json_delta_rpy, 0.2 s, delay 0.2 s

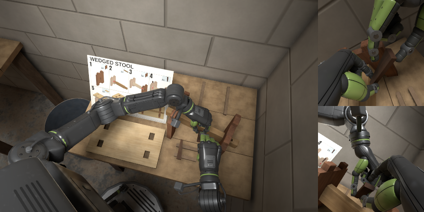R 484 -94 255, 53 48 -70, 59 38 71, 20, tips 15 22 124, 16 71 125, 6 43 75, -10 40 66, -21 39 60. L 533 -65 204, -10 -17 -98, -51 85 -10, 1, tips 15 -36 124, 16 -59 126, 6 -45 63, -10 -43 56, -22 -42 51. Base. Camera 203 -159 1036, 33 32 -89, 67 -74 -2

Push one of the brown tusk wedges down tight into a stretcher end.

{"right": {"grip": 0.12, "thumb": {"thumb_x": 0.0, "thumb_y": 3.0, "thumb_z": 0.0}, "index": {"index_x": -0.4, "index_y": -2.1, "index_z": 0.0}}, "left": {"grip": 0.00}}
